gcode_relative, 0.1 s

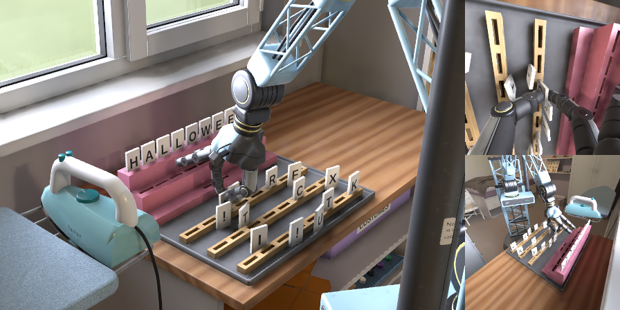R 689 273 74, 21 16 -96, 77 59 27, 1, tips 0 -8 175, 30 127 155, 0 16 179, -30 127 155. Camera -621 545 823, 88 -19 -44, -20 -98 2

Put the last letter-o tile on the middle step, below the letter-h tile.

G91 G1 X1.5 Y7.6 Z13.0 A0.4 B-0.2 C0.5 S0.0
